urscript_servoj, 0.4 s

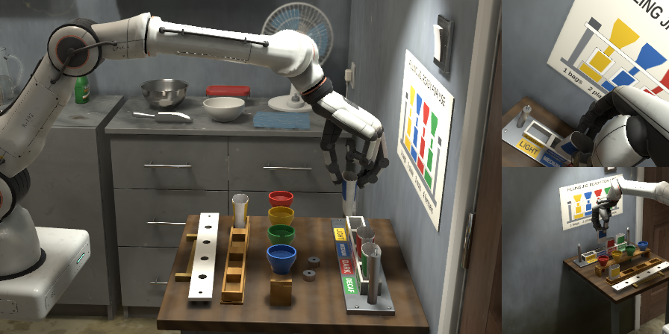R joints -7 28 69 -16 55 -13, 796 106 184, -2 0 -100, 100 9 -2, 27, tips 21 42 176, 34 90 177, 9 90 177, -14 58 86, -30 57 78. Torso joints 375. Base. Camera 754 -1206 694, -12 93 -35, 99 13 1
servoj([-0.1179, 0.4880, 1.2048, -0.2736, 0.9570, -0.2189])
rq_move(205)
set_thumb([0.021, 0.042, 0.176])
set_index([0.034, 0.090, 0.177])
set_middle([0.009, 0.090, 0.177])
set_ring([-0.014, 0.058, 0.086])
set_little([-0.030, 0.057, 0.078])
set_torso([0.375])
set_base([0.000, 0.000, 0.0000])

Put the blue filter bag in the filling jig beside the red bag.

servoj([-0.1141, 0.5956, 1.1691, -0.2427, 0.8556, -0.1893])
rq_move(212)
set_thumb([0.021, 0.044, 0.176])
set_index([0.034, 0.089, 0.177])
set_middle([0.009, 0.089, 0.177])
set_ring([-0.015, 0.058, 0.086])
set_little([-0.030, 0.057, 0.079])
